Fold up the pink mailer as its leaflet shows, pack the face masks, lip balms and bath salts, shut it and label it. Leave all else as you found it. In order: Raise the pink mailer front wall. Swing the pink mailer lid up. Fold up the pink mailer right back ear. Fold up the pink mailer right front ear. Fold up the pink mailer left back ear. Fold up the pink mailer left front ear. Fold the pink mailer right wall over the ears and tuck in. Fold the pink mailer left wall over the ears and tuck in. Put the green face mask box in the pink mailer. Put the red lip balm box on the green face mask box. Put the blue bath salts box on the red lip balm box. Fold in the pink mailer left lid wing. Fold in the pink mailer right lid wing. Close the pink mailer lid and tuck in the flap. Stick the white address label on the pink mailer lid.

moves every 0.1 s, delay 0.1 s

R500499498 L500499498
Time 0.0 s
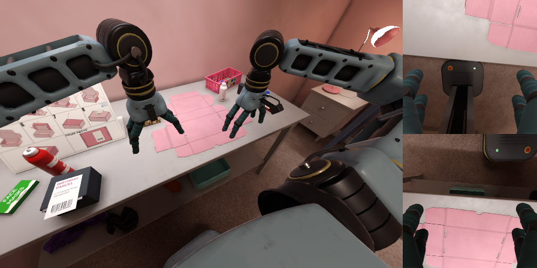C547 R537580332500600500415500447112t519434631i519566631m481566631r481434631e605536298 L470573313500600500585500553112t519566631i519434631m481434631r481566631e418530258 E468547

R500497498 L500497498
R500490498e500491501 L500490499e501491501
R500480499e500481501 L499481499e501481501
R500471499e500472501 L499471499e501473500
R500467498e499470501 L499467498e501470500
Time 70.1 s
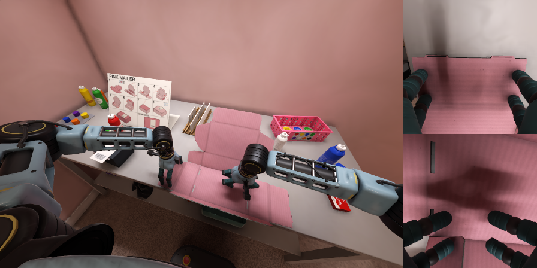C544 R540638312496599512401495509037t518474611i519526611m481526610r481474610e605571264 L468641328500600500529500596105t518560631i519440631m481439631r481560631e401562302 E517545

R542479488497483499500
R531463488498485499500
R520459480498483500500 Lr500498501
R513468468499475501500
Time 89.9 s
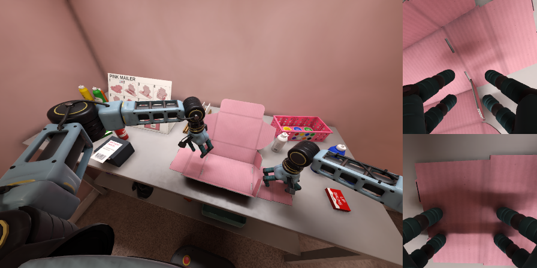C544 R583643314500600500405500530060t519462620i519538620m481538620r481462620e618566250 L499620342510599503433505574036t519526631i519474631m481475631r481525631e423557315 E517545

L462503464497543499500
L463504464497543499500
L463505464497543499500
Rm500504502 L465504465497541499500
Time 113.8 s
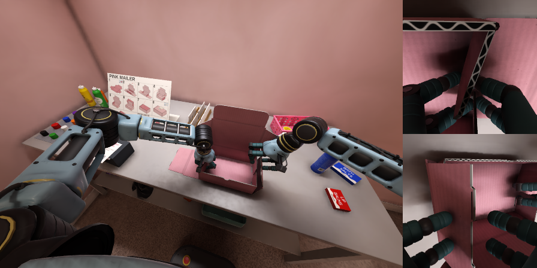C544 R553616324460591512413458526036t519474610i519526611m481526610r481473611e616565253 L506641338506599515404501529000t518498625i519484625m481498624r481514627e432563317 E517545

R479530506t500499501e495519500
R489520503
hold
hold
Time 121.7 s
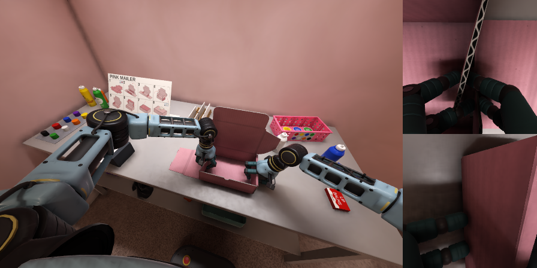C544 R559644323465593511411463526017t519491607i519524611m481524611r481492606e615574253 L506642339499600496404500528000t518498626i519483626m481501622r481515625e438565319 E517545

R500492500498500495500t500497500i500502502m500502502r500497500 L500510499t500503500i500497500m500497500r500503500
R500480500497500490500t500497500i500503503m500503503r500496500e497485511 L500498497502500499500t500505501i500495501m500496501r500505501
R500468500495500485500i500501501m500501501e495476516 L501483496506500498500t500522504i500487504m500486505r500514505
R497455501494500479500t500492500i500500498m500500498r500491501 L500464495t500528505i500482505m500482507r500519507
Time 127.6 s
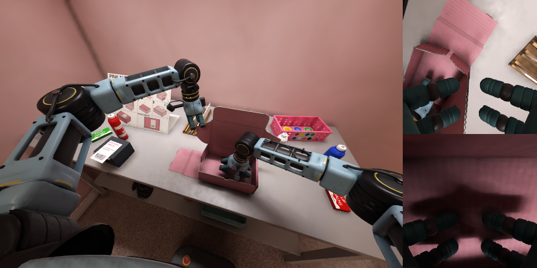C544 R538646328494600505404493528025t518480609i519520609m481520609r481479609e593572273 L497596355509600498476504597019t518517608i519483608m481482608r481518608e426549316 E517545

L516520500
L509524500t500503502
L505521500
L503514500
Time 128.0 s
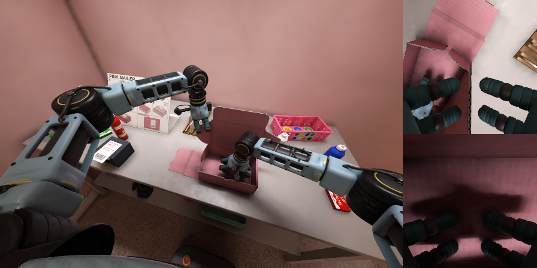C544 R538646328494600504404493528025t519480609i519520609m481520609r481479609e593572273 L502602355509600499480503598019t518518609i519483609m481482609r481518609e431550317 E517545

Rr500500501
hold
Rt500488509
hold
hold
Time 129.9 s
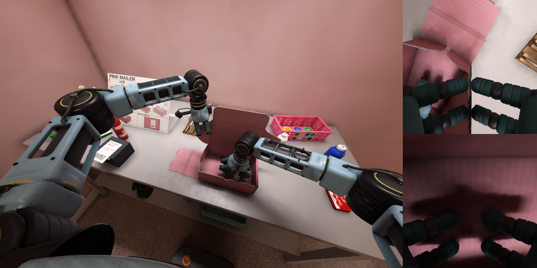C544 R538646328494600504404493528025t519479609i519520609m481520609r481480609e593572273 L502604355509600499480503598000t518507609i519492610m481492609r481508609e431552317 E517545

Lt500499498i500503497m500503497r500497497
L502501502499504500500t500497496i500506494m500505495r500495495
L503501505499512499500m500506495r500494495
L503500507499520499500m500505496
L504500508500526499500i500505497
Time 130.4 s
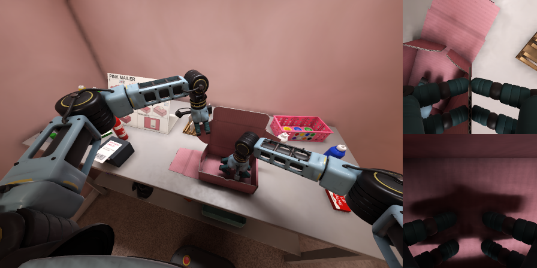C544 R538646328494600504404493528025t519479609i519520609m481520609r481480609e593572273 L502604355509600498484503599000t518507608i519493608m481493608r481507609e432552317 E517545

L504500508500528499500
L505500508500529499500
Rt500489508 L506500508500529499500
L506500508500529499500
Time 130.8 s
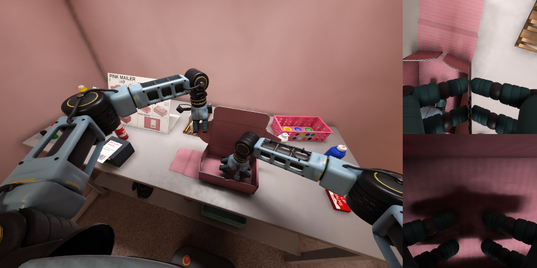C544 R538646328494600504404493528026t519478609i519520609m481520609r481480609e594572273 L503604358510599495511504599000t519507608i519492608m481493608r481508609e435553318 E517545

L506500508500529499500
L506500508500529499500
Rt500490508 L506500508500529499500
L506500508500529499500
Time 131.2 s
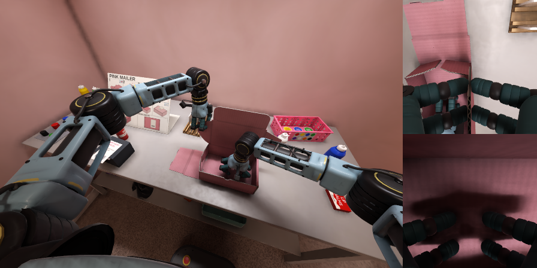C544 R539646328494600504404493528026t518479609i519520609m481520609r481480609e594572273 L503605361509599492540504592000t519507608i519492608m481493608r481507608e439553318 E517545

L505500506500524499500
L504500504
L502500501501505500500
Rt500489509 L500500498501493500500
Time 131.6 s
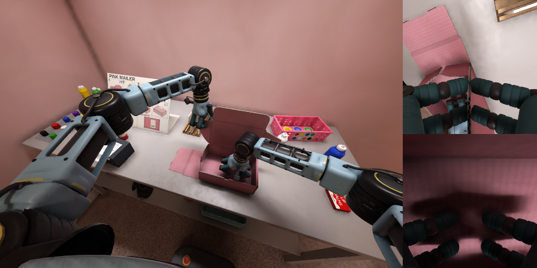C544 R538646328494600504404493528025t519480609i519520609m481520609r481480609e593572273 L504605363508599489562504578000t519507608i519492608m481493608r481507608e443554319 E517545

L498500495501485501500
L498500493500480501500e488496498
L497499493500478501500
L498499493500477501500
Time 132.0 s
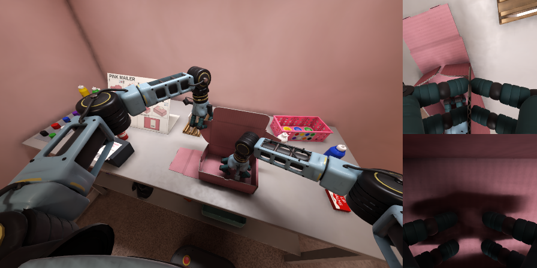C544 R538646328494600504404493528024t519480609i519520609m481520609r481480609e593572273 L504605362508599491554503584000t519507608i519493608m481493608r481507608e440553319 E517545

L498499494500481501500
hold
hold
hold
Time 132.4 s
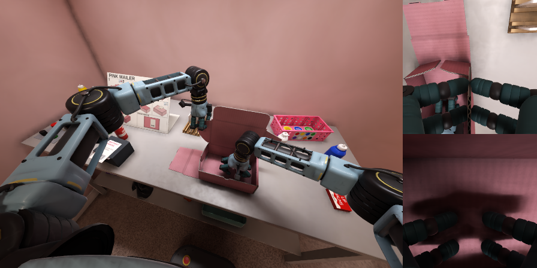C544 R538645328494600504404493528024t519480609i519520609m481520609r481480609e594571273 L503604360509599493535503594000t519507608i519492608m481493608r481507608e437551318 E517545

L501500500499499500500
hold
Rt500488508
L501500500500500500500
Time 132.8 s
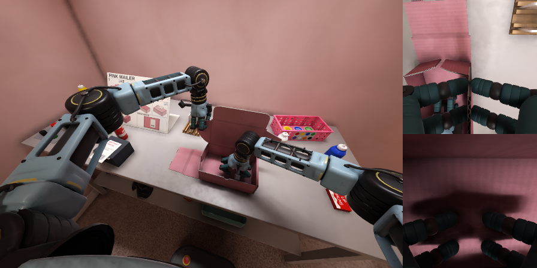C544 R538645328494600504404493528024t519480609i519520609m481520609r481480609e593571273 L503604360509599493533504594000t519507608i519493608m481493608r481507608e437551318 E517545

Lt500499499i500503498m500502498r500497498
R501512498 Lt500500501i500499500m500499500r500500501
Lt500502500i500498500m500498500r500502500
Lt500504500i500496500m500496500r500504500
Lt500511500i500490500m500490500r500511500
Lt500518502i500482502m500483502r500518502
Lt500515502i500485502
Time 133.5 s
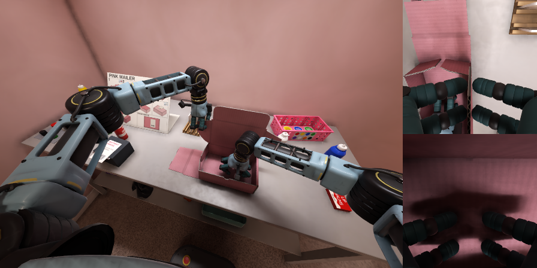C544 R538645328494600504404493528025t519479609i519520609m481520609r481480609e593571273 L503604360509599493533504594008t519512608i519488609m481488609r481512609e437551318 E517545

Lr500510501
Lt500503501
Li500499500r500501500
hold
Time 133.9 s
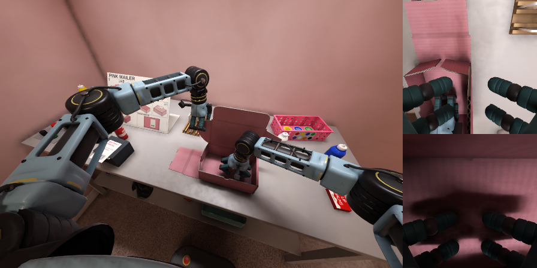C544 R538645328494600504404493528025t519479609i519520609m481520609r481480609e593571273 L503604360509599493533504594037t519527611i519474611m481474610r481526611e437551318 E517545

hold
L498490501
L493473502
L478468504500499500500
L457477505499497500500
L446497502497490501500
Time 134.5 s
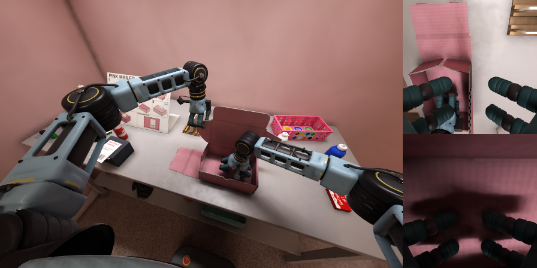C544 R538645328494600504404493528025t519479609i519520609m481520609r481480609e593571273 L501598361509599493533504594037t519527611i519474611m481474610r481526611e435549318 E517545

L448515497493479501500
L459527491490469501500
L470533487488463501500
L477534485488460501500
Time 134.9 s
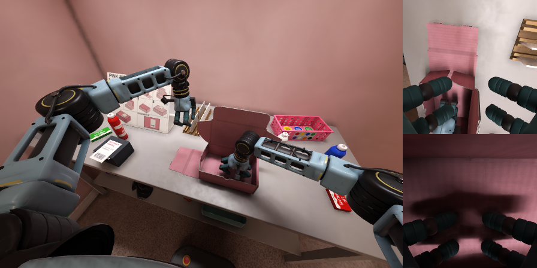C544 R538645328494600504404493528025t519479609i519520609m481520609r481480609e594571273 L485599361511599490517509598037t519527611i519474611m481474610r481526611e424550315 E517545

L480534484487459501500
L481533484487459501500
L482534484487459501500
L483533484487460501500
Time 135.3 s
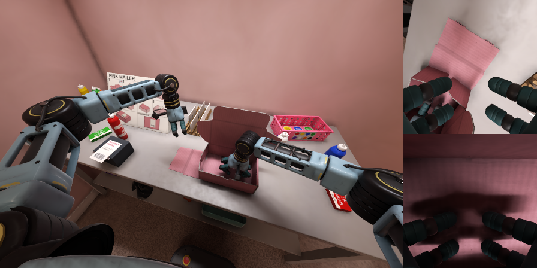C544 R538645328494600504404493528025t519479609i519520609m481520609r481480609e594571273 L478610356516597482474521594037t519527611i519474611m481474610r481526611e415555312 E517545

L484533485487459500500
Rt500489508 L485532485487459500500e478508485
L485532485487459500500
L488527487490466501500
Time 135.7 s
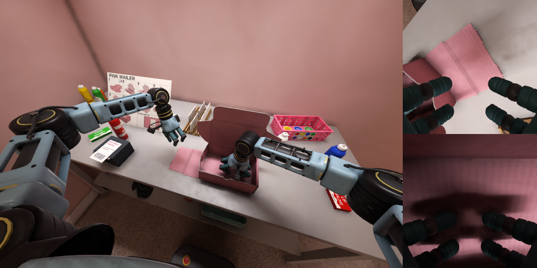C544 R538645328494600504404493528025t519479609i519520609m481520609r481480609e594572273 L473620351525594478438533571037t519527611i519474611m481474610r481526611e408559307 E517545

L492518491493478501500
hold
hold
hold
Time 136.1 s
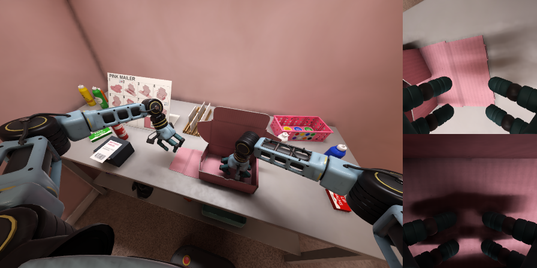C544 R538645329494600504404493528025t519479609i519520609m481520609r481480609e594572273 L470627348531593478420538546037t519527611i519474611m481474610r481526611e404561304 E517545

hold
Rt500490508 L501513500500500500500
L502527501
L502538501
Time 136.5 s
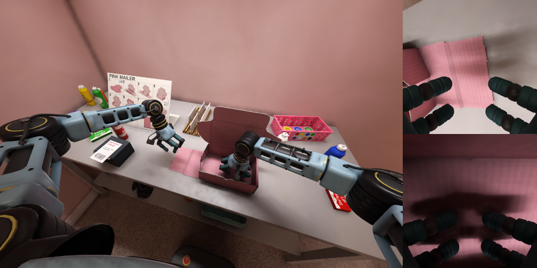C544 R538645329494600504404493528025t519479609i519520609m481520609r481480609e594572273 L470628348531593478419538546037t519527611i519474611m481474610r481526611e404561304 E517545

L502542501501499500500
L501537500
L502529499
L507518498
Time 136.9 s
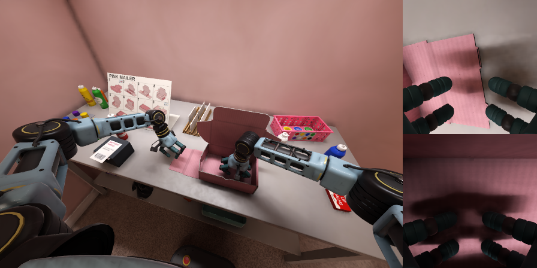C544 R538645328494600504404493528025t519480609i519520609m481520609r481480609e593572273 L470641348531592478419538545037t519527611i519474611m481474610r481526611e406565305 E517545

L512509497502500500500
L511501497507498497500
L508497496513497493500
Rt500489508 L505495497519496489500r500501501
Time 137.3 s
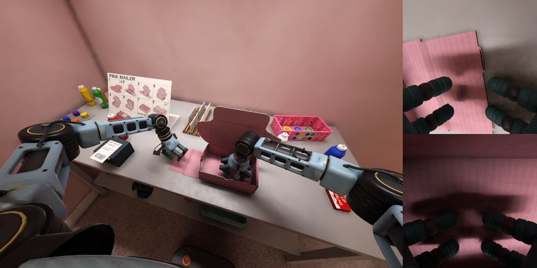C544 R538645329494600504404493528025t519480609i519520609m481520609r481480609e593572273 L473644347532593482419537546036t519526611i519474611m481474610r481526611e407567305 E517545

L504495497522496488500
L505495497522493488500
L505496498522491489500r500499499
L506496498519488491500
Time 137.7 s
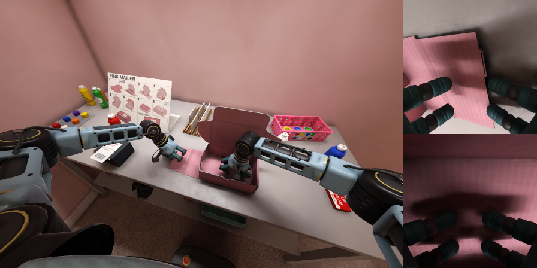C544 R539645329494600504404493528025t519479609i519520609m481520609r481480609e594572273 L474642347543590505420535549036t518526611i519474611m481474610r481528612e398565298 E517545

L507496499516486493500r500498498
L507496500512482495500
L508496500509479496500
L508496501506476497500
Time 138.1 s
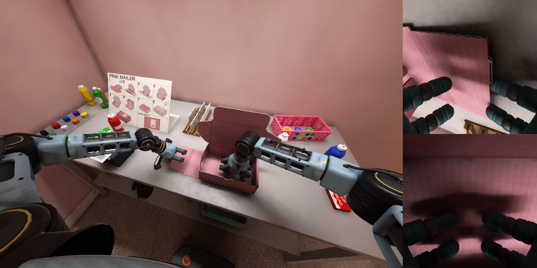C544 R539645329494600504404493528025t519479609i519520609m481520609r481480609e594572273 L475641348546585526415533542037t519527611i519474611m481474610r481527611e393565292 E517545

L508496502503475498500
L506496503500475499500
L504497504497477499500t500499499
Rt500490507 L502497504497483500500
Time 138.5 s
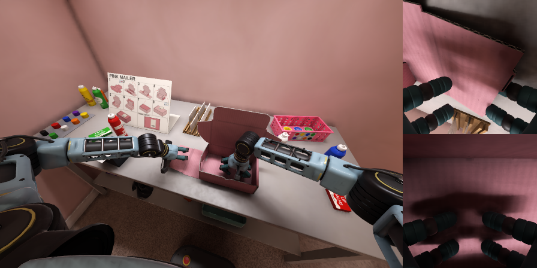C544 R539645329494600504404493528025t519479609i519520609m481520609r481480609e594572273 L476640349539583540408534520037t519527611i519474611m481474610r481526611e393566292 E517545

Lr500499499
L501499501499495500500
hold
Lr500501501
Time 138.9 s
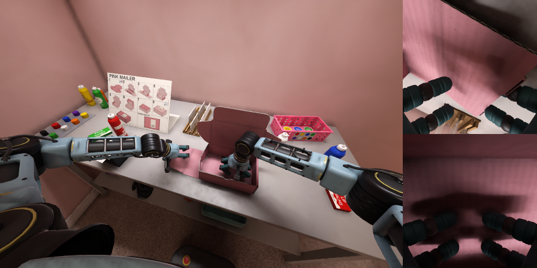C544 R539645329494600504404493528025t519479609i519520609m481520609r481480609e594572273 L476639350535584542406534509036t519526611i519474611m481474610r481525609e394567293 E517545

hold
L502497500498499500500e502496503
L507484500491498498500r500501501
Rt499490508 L513469499483499496500r500501501
L522459495477506497500
